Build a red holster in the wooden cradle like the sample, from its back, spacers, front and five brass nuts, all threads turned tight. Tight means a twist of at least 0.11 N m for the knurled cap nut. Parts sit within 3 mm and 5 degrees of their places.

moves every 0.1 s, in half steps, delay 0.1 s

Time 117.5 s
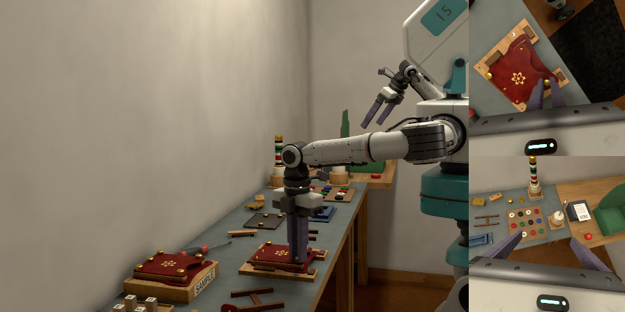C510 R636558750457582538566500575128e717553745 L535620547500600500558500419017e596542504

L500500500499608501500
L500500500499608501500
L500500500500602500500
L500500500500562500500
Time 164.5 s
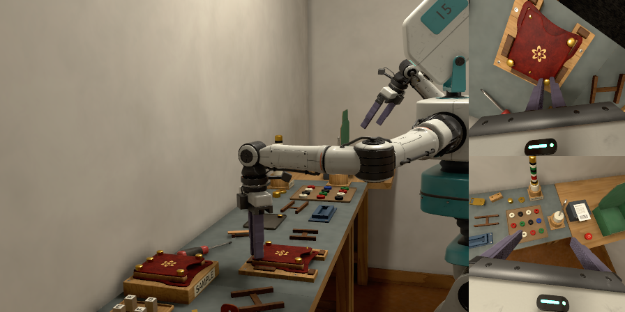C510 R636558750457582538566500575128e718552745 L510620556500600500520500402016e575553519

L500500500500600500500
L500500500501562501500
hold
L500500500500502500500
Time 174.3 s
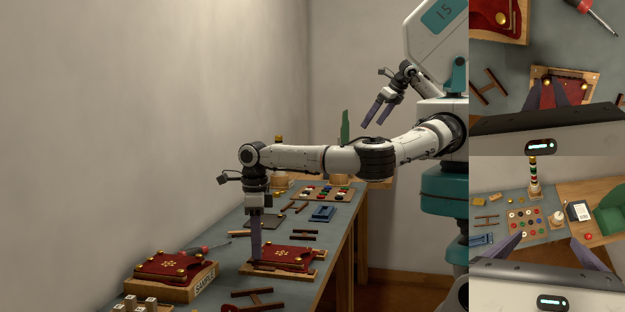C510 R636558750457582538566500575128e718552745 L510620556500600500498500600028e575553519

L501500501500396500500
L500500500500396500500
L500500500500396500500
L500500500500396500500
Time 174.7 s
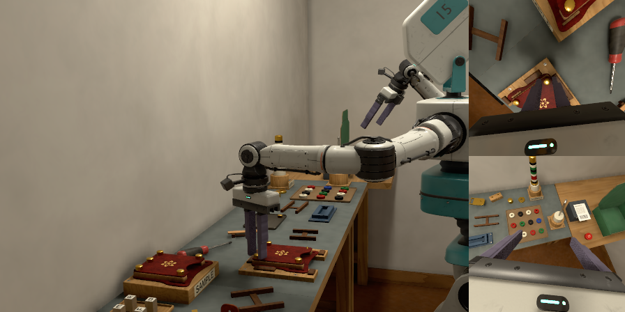C510 R636558750457582538566500575128e718552745 L510620556500600500426500567028e575553519

L500500500500396500500
L500500500500394500500
L500500500501394499500
L500500500501402499500
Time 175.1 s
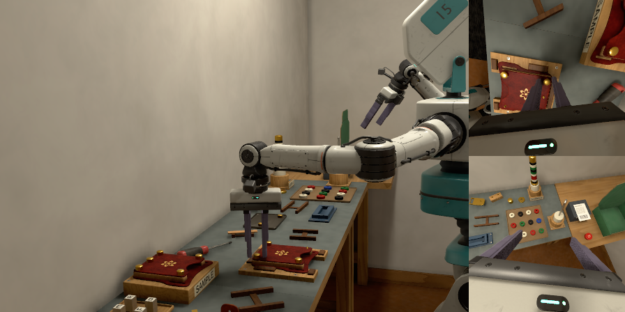C510 R636558750457582538566500575128e718552745 L510620556499600500400499493028e575553519

L500502500499440499500
hold
L500500500500498500500
L500498500
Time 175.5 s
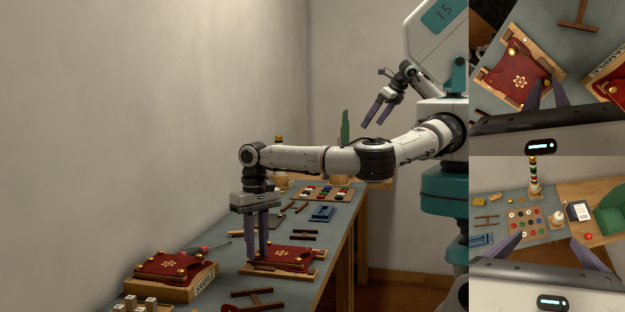C510 R636558750457582538566500575128e718552745 L510620556500600499414500449028e575553519

L500498500500500500480
L500500500500502500500
L500500500500512500500
L500500500500548500500
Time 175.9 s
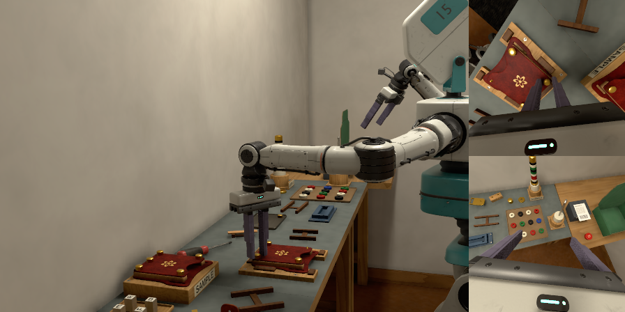C510 R636558750457582538566500575128e718552745 L510620556500600500414500449028e575553519

L500500500500584500500
L500500500500600500500
L500500500500602500500
L500500500500602500500
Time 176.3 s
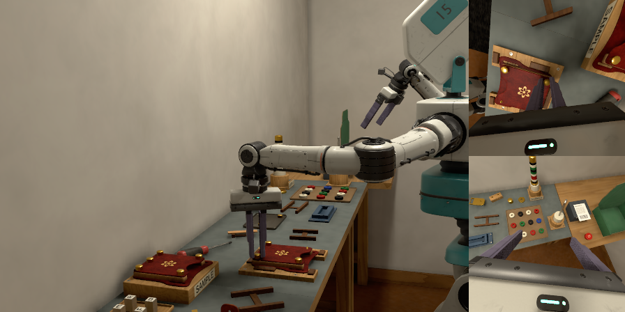C510 R636558750457582538566500575128e718552745 L510620556500600500400500501017e575553519

L500500500500604500500
L500500500500604500500
L500500500500604500500
L500500500500604500500
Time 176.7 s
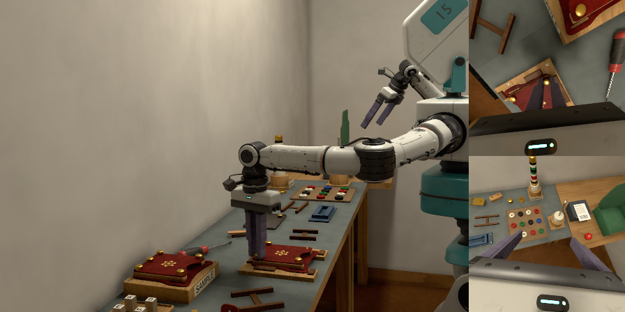C510 R636558750457582538566500575128e718552745 L510620556500600499431500572017e575553519

L500500500500602500500
L500500500500602500500
L500500500500604500500
L500500500500604500500
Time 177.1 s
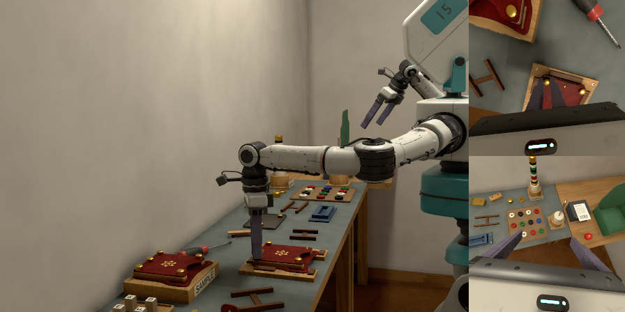C510 R636558750457582538566500575128e718552745 L510620556500600499503501600017e575553519

L500500500500604500500
L500500500500604500500
L500500500500602500500
L500500500500602500500
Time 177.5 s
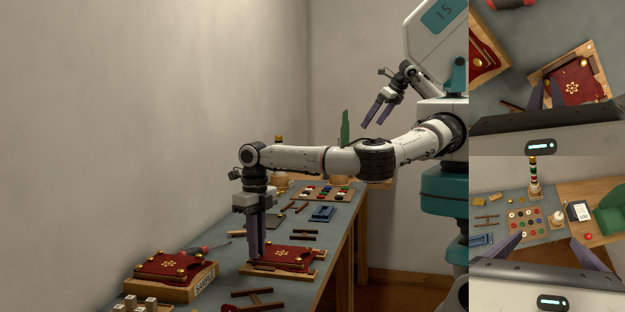C510 R636558750457582538566500575128e718552745 L510620556500600499574500567017e575553519

L500500500500604500500
L500500500500604500500
L500500500500596500500
L500500500500560500500
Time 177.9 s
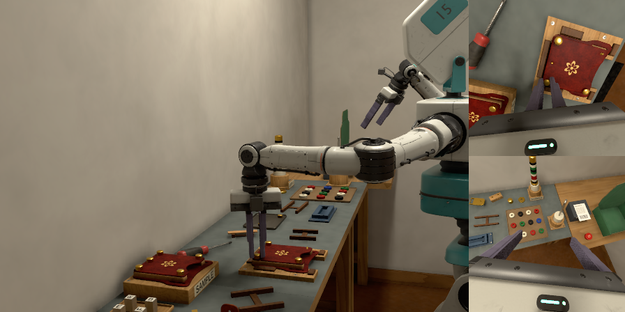C510 R636558750457582538566500575128e718552745 L510620556500600500600500495017e575553519

hold
hold
L501500499500502500500
hold
L501500499500510500500
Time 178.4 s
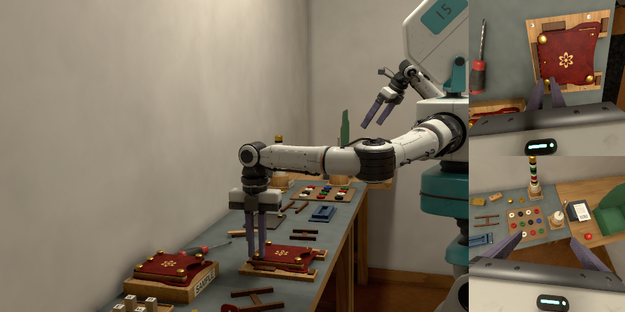C510 R636558750457582538566500575128e718552745 L509620557500600500595500469017e575553519

L501500499500546500500
L501500499500584500500
L501500501500600500500
L503500500499596499500
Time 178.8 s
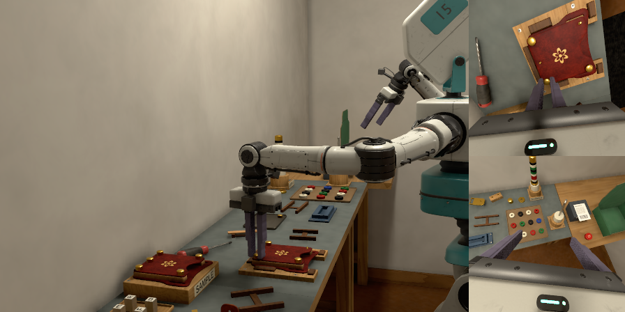C510 R636558750457582538566500575128e718552745 L509620556499600500580501440017e575553519

L503500500499560499500
hold
hold
L501500499500502500500
